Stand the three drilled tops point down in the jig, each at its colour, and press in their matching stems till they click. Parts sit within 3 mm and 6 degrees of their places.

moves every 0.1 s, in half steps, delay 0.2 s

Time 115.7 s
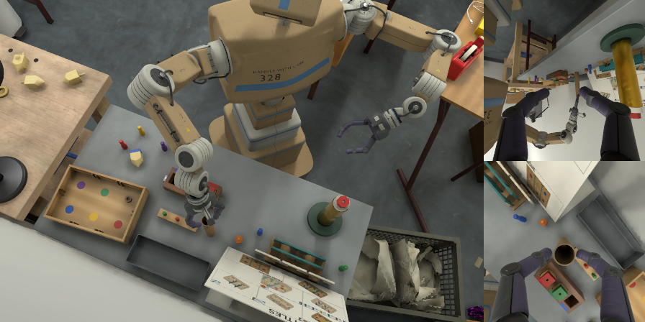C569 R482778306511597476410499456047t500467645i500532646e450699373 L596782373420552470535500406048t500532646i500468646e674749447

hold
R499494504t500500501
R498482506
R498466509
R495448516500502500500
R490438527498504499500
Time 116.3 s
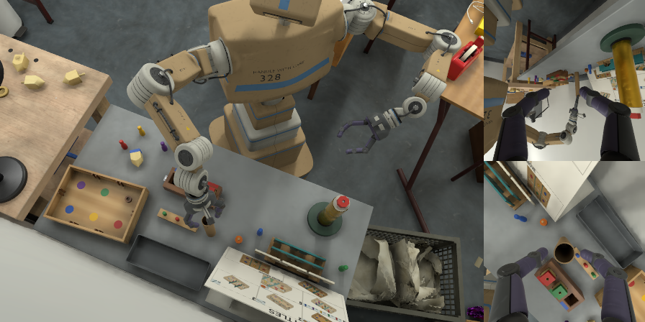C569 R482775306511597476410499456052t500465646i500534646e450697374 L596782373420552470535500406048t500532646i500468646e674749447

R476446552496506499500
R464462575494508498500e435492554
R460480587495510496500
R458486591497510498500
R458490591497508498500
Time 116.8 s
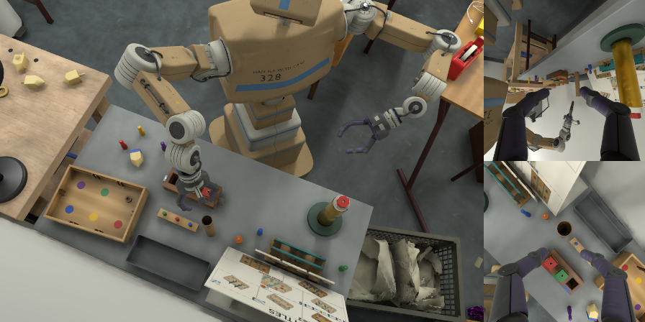C569 R475764320511595471408499461052t500465646i500534646e437694387 L596782374420552470535500406048t500532646i500468646e674749447

R458492591496508499500
R459496592496508499500e447514578
R459498592497510498500e456510587
R466498577497510498500e467512578
R473498560497508498500e478512561
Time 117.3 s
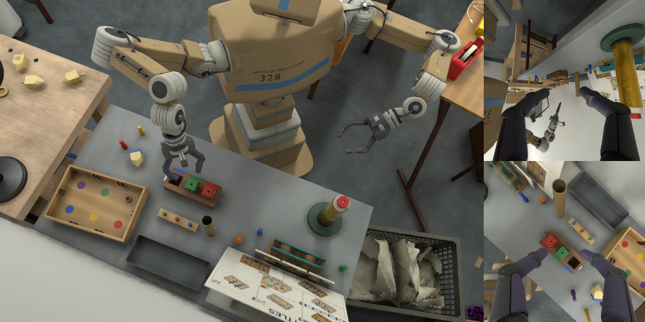C569 R464763343511593465405499468052t500465646i500534646e420699407 L596782373420552470535500406048t500532646i500468646e674749447

R485498536e491504536
hold
hold
hold
hold
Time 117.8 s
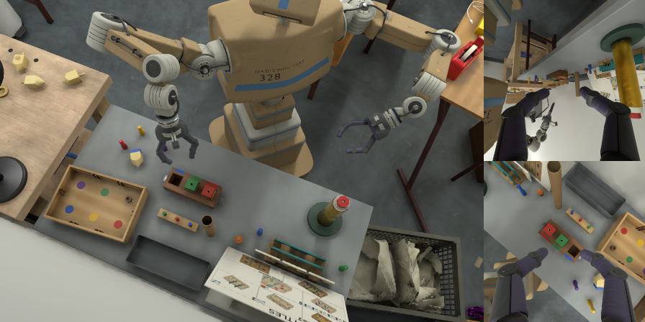C569 R461763350511593464404500472052t500465646i500534646e416701416 L596782373420552470535500406048t500532646i500468646e673749447

B499498492
B498493477
B497488460
R493500502 B496483446
B495480436
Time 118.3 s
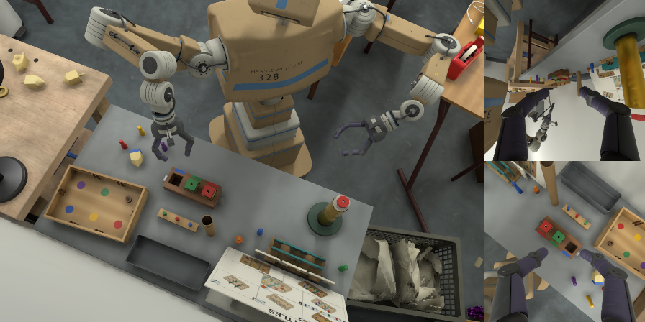C569 R452763355508593463402500478052t500465646i500534646e411701423 L589782370418551475529500404048t500532646i500468646e670749439

B494478428
B494478427
B495480432
B495481437
B496485451
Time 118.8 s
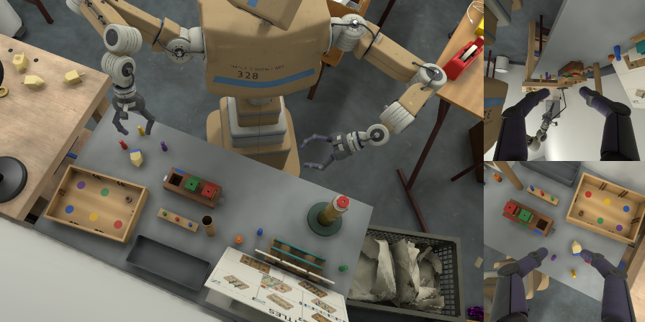C569 R419763379499593462400500502052t500465646i500534646e396701455 L554782360415552496505500400048t500532646i500468646e651749407

B497490466
B499495482
hold
hold
hold
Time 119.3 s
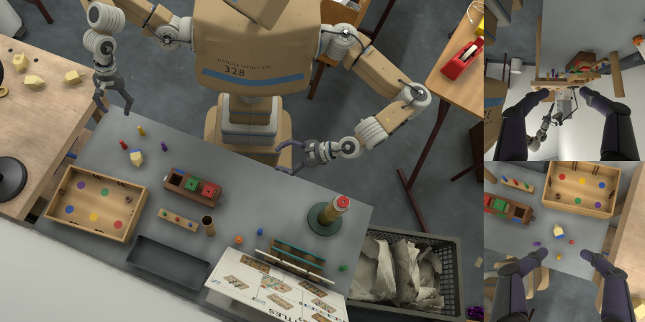C569 R406763391495593463401500513052t500465646i500534646e392701469 L539782358415552505495500400048t500532646i500468646e640749395

hold
hold
hold
R502526497500488500500
R504558488500478500500
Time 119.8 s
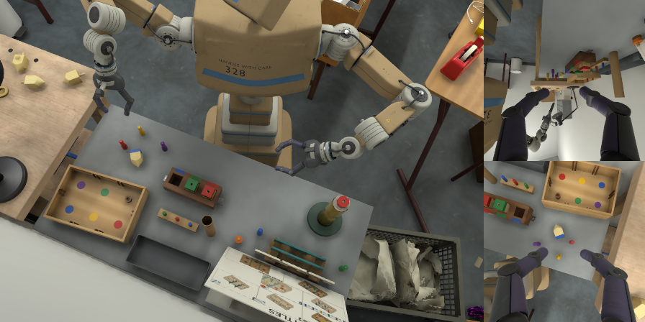C569 R406763391495593463401500512052t500465646i500534646e392701469 L539782358415552505495500400048t500532646i500468646e640749395

R503594480500470500500
R503614475502468501500
R505626474500468500500
R506624475499472502500
R505606479497478500500
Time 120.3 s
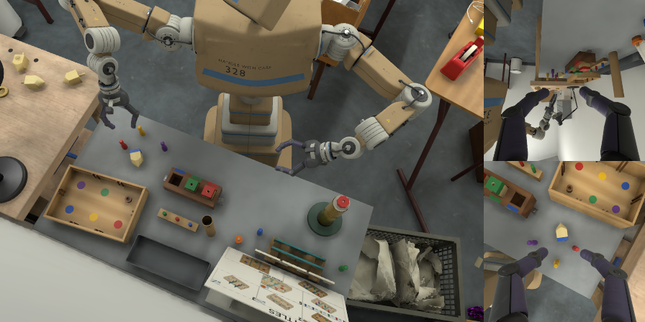C569 R408787385505593464401500488052t500465646i500534646e382716459 L540782358415552504495500400048t500532646i500468646e640749395

R505588484497484500500
R504558491
R502528497499498502500
R502508501
hold
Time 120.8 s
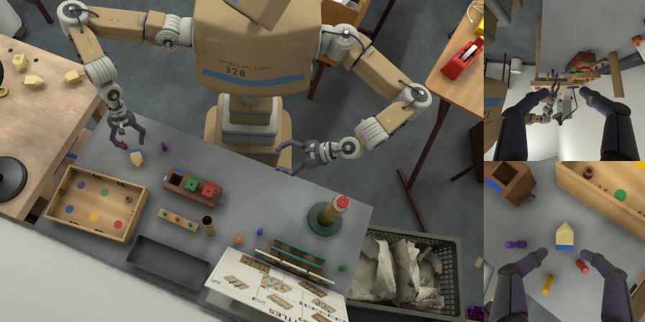C569 R409807381509593464403500476052t500465646i500534646e377731453 L539782358415552504495500400048t500532646i500468646e640749395

hold
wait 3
R498496503
hold
hold
hold
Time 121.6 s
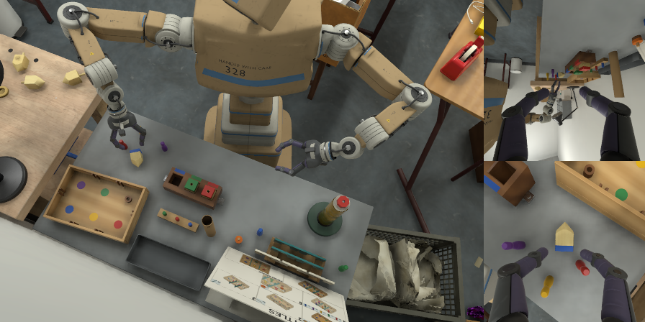C569 R408808381509593464403500476052t500465646i500534646e377731453 L540782358415552505495500400048t500532646i500468646e640749395

R501522498
R503546492
R503554490
R500548493
R502536497
R503522500
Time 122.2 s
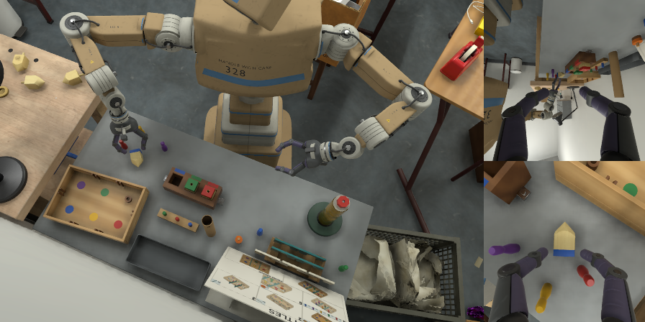C569 R409816379509593464403501476052t500465646i500534646e376747450 L540782358415552504495500400048t500532646i500468646e640749395

R502508501e502512494
Re501500496
hold
hold
Rt500506500i500494501
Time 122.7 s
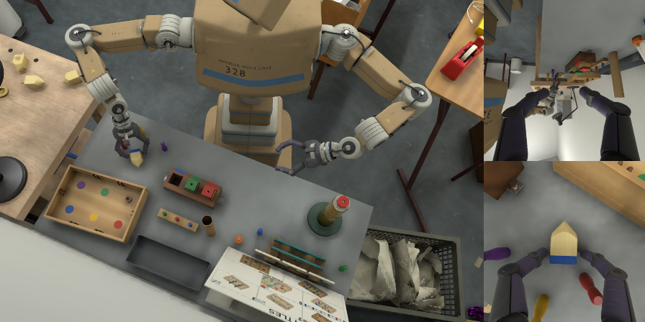C569 R409821378509593464403500476052t500465646i500534646e377751449 L540782358415552505495500400048t500532646i500468646e640749395

Rt500503499i500497500
Rt500511497i500486497
Rt500505500i500495500
Ri500496501
Rt500501500i500497500
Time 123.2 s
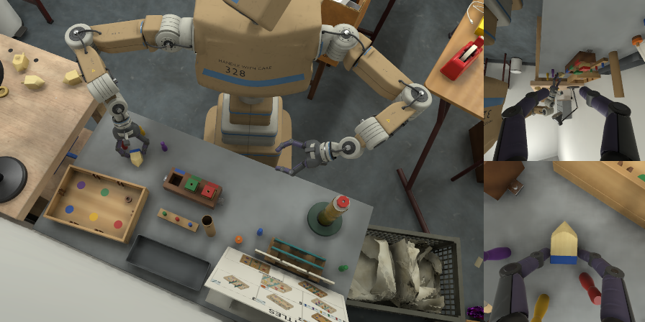C569 R409821378509593464403500476035t500473645i500525645e377751449 L540782358415552505495500400048t500532646i500468646e640749395

Rt500510497i500483495
Rt500519493i500470488
R502494504t500522492i500468486
R503474502499506494500t500524491i500467485
R506452499499516484500
R514436491503532470500t500524491
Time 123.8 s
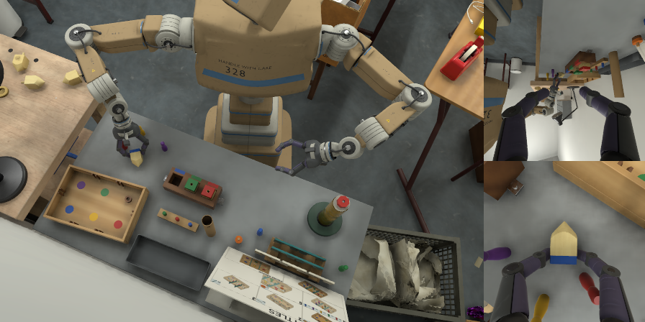C569 R409820378509593464403500476032t500474645i500523646e377749449 L539782358415552505495500400048t500532646i500468646e640749395

R525430486505546454500
R534434478508558442500e501474506
R539440474513562435500e500504500
R547450467518562431500e500546483
R547458467526560432500e502554477
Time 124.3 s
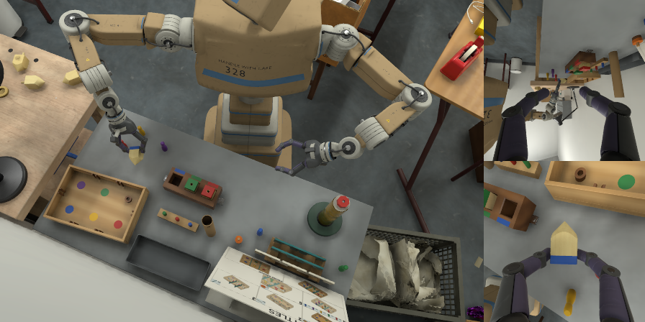C569 R416805373528588461408536514031t500475645i500523646e376740451 L540782358414552505495500400048t500532646i500468646e640749395

R549466467531560431500e505568466
R551470465534556431500
R551476465538552431500
R551480465543550432500
R553486465547546433500
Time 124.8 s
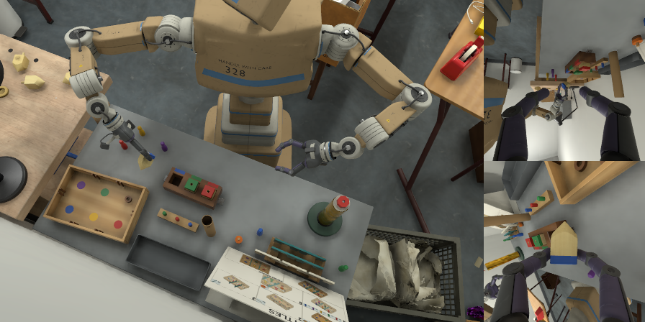C569 R428796364557572460463566565031t500475645i500523646e378755444 L540782358415552505495500400048t500532646i500468646e640749395

R553494465553542432500
R551502465556536434500
R549510467558532436500
R541520471549524447500
R534528478538518459500
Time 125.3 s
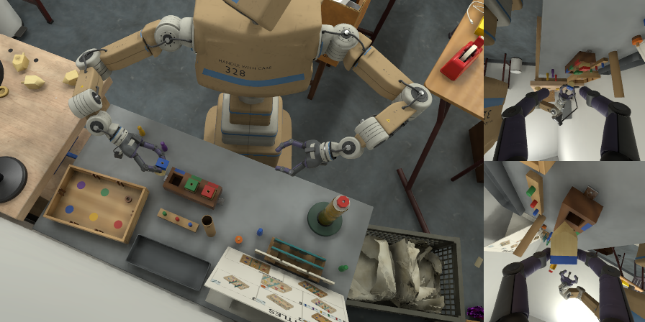C569 R443794354580547464528524593031t500475645i500523646e384770433 L540782358415552504495500400048t500532646i500468646e640749395

R520526490520510480500
R508518499508504493500
R503508502
hold
hold
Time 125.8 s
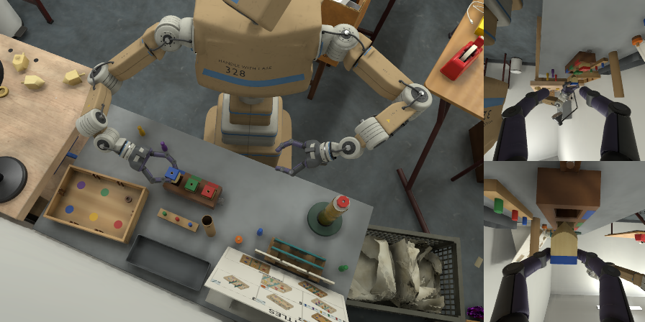C569 R448800351586538465538500592031t500475645i500523646e389777430 L540782358415552504495500400048t500532646i500468646e640749395

hold
R502516504500500503500
R505536506502500507500
R506542505
R503536502
R500528503
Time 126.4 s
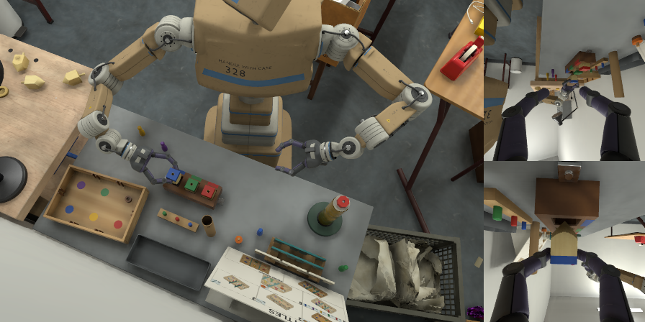C569 R449805351585540465538500592031t500475645i500523646e389778430 L540782358415552505495500400048t500532646i500468646e640749395

R500522503
R500514503
R503508502
hold
hold
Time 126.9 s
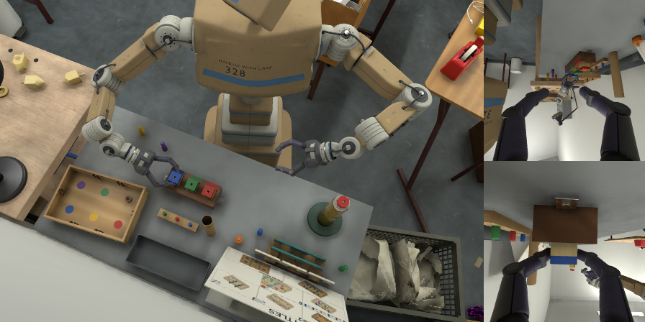C569 R449812351584541465538500592031t500475645i500523646e390780430 L540782358415552505495500400048t500532646i500468646e640749395

hold
Rt500512496i500483494
Rt500499500i500499500
Rt500498500i500502500
Rt500496500i500504500
Rt500494500i500507500
Rt500494500i500508500
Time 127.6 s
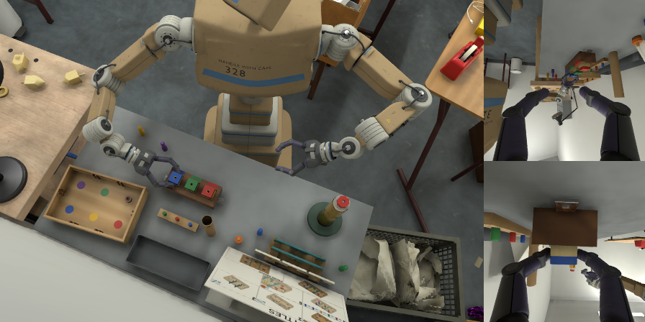C569 R449812351584541465538500592036t500472645i500525646e390780430 L540782358415552505495500400048t500532646i500468646e640749395

Rt500497501i500505501
hold
R492486507
R476466512
R472462514
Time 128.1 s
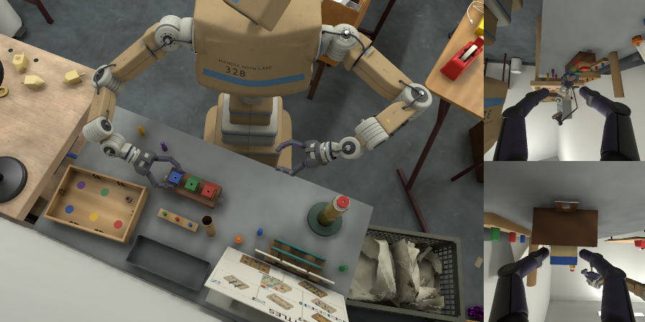C569 R449812351584541465538500592048t500467646i500532647e390780431 L540782358415552505495500400048t500532646i500468646e640749395

R486476509
hold
hold
hold
hold
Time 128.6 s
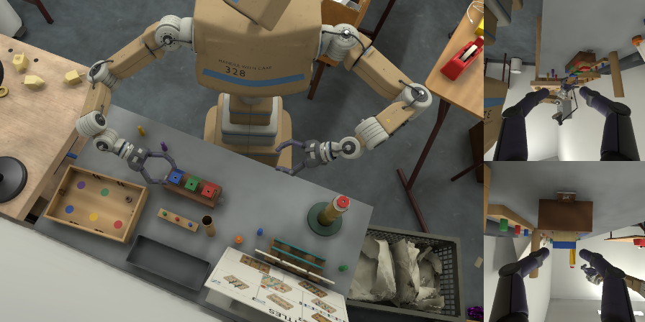C569 R444807353584541465538500592048t500467646i500532647e388777432 L540782358415552505495500400048t500532646i500468646e640749395

R492482504487496510500t500507500i500494500
R482466504473492523500t500503499i500496499
R478458499457486541500t500511497i500484496
R483462490446480552500t500505500i500495500
R487468480440476560500i500496501
R492476474444472563500t500502502i500500502e498478479
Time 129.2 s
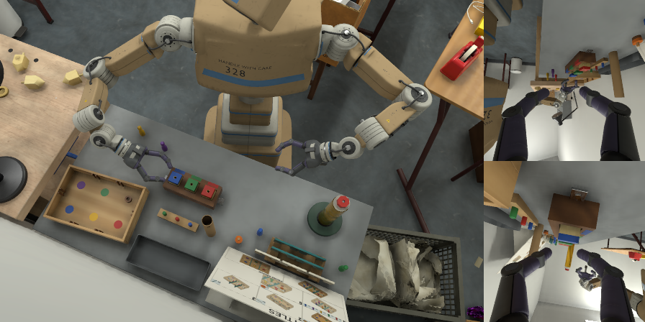C569 R441801352578549461529527592032t500475645i500523645e384770434 L540782358415552505495500400048t500532646i500468646e640749395

R496482472447470565500t500506499i500490498e505484466
R500486470451466566500t500516494i500477491e508482459
R504490468454462568500t500501500i500500501e509472454
R503494465459462569500t500496501i500507502e513470450
R505498464462460571500t500491503e517470448
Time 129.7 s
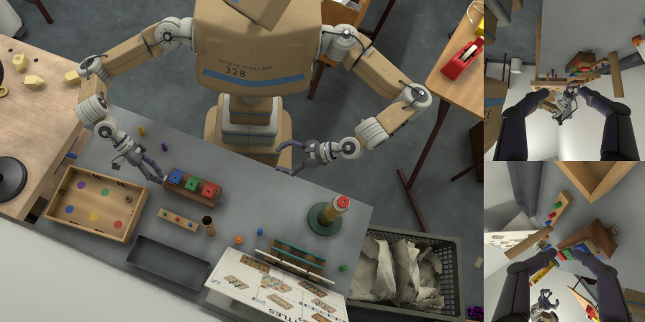C569 R438797344557566452476570568007t500486643i500510642e384764426 L540782358415552505495500400048t500532646i500468646e640749395

R507502463466458572500e520464443
R509506462472454571500e524460441
R509510462476454572500e531460438
R510516460480452575500e536460437
R510522460484452572500e545464436
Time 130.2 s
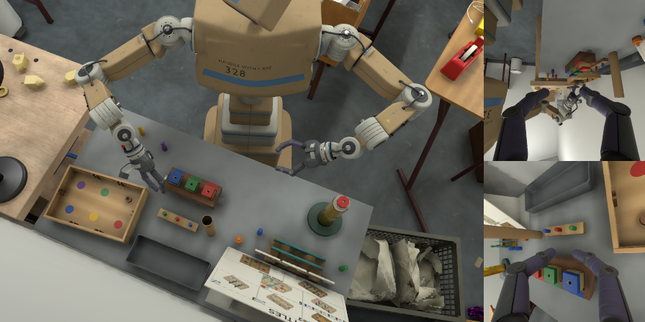C569 R439799333528579446414546522026t500478646i500521646e390754413 L540782358415552505495500400048t500532646i500468646e640749395

R509528464489458562500e543476445
R507530470494468548500e542484454
R506526482497482528500e530492470
R504518491e516502485
R501508498499500502500
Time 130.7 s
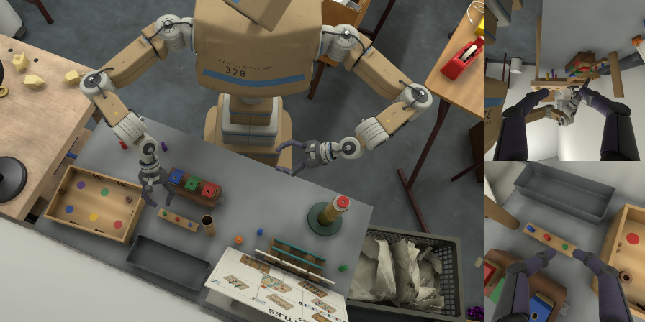C569 R441806324508583445401502489026t500478646i500521646e399748401 L540782358415552505495500400048t500532646i500468646e640749395

hold
hold
hold
R501520498
R500542493
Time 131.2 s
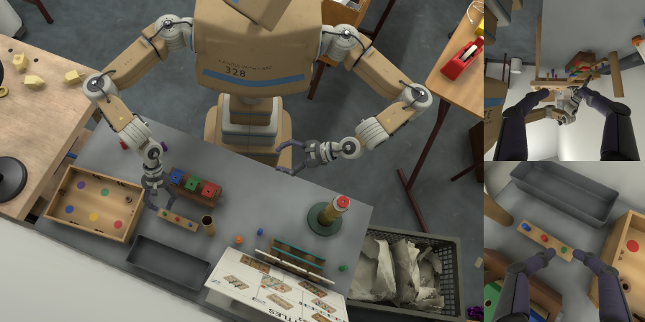C569 R441808323506583444401500488026t500478646i500521646e399749401 L540782358414552505495500400048t500532646i500468646e640749395

R502546491
R500530493
R501514498
hold
hold
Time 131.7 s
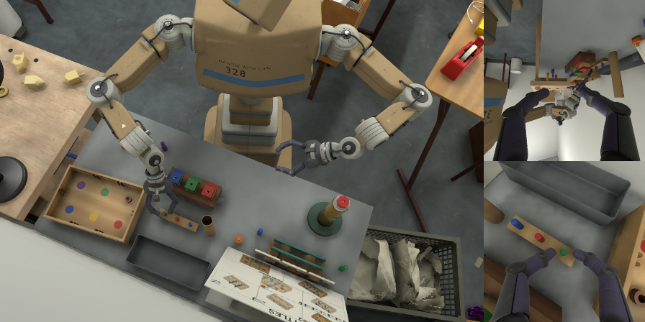C569 R441817321506583445401500488026t500478646i500521646e400753400 L540782358415552505495500400048t500532646i500468646e640749395

hold
Rt500504500i500496500
hold
Rt500504500i500496500
Rt500504500i500496500
Rt500504500i500496500
Rt500504500i500496500
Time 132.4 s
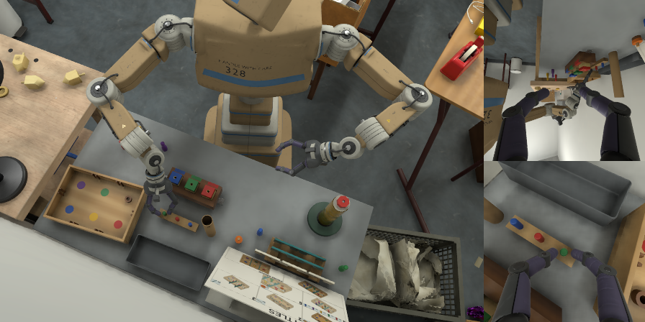C569 R441817321506583445401500488018t500482646i500517646e400754400 L540782358414552505495500400048t500532646i500468646e640749395

Rt500504500i500495500
Rt500504500i500496500
Rt500500501i500499500
Rt500504498i500493497
Rt500509495i500486493
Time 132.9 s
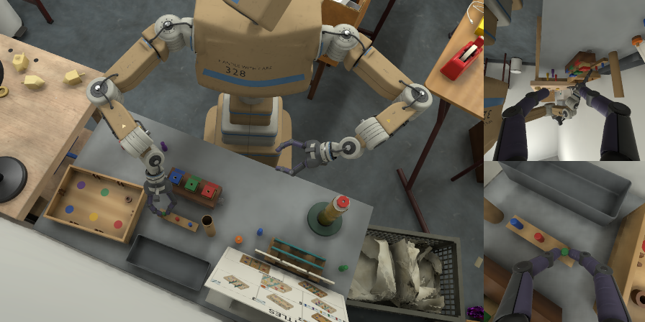C569 R441817321506583444401500488010t500487646i500513647e400754400 L540782358414552505495500400048t500532646i500468646e640749395

Rt500514493i500480490
R500494503i500481491
R500480503
R503464502500498500500t500513494i500481491
R507448508500496500500
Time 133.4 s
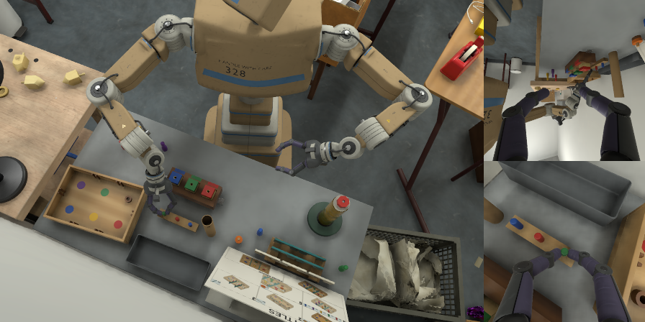C569 R441817321506583445401500488006t500488645i500511646e400753400 L540782358414552505495500400048t500532646i500468646e640749395

R512436514500492500500t500514494i500480491
R526434529500488500500e498460499
R541436543500486500500e497444500
R551446555502484501500e500444500 Le497502498
R556460562503482500500e503450500
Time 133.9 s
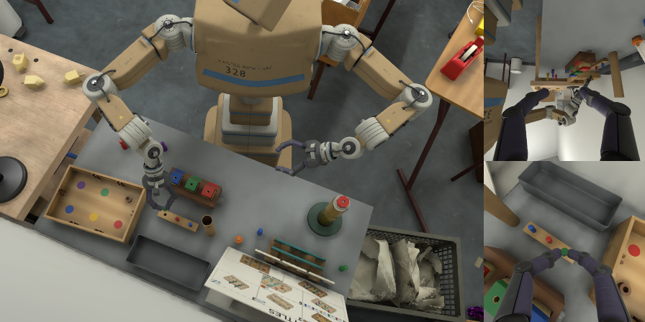C569 R445803325510583445402500481006t500489645i500512646e399744401 L540782358414552505495500400048t500532646i500468646e640749395

R561474565503480500500e507460498
R562484564501482498500e506466499
R554498558501484498500e508478496
R543508547501488498500
R526512529502492501500
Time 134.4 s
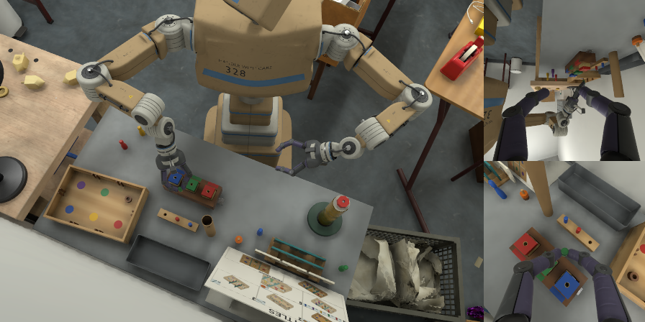C569 R460795340519583447406500467006t500489645i500512646e400734401 L540782358414552505495500400048t500532646i500468646e640749395

R512512514
hold
hold
hold
R500504503498500499500
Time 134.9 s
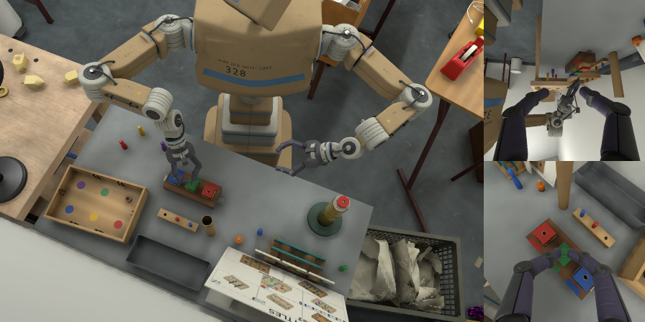C569 R464798345520583448407500462006t500489645i500512646e401734400 L540782358414552505495500400048t500532646i500468646e640749395

R501512506497500500500
R501514506497500500500
R500512503
R499512502
R499514502
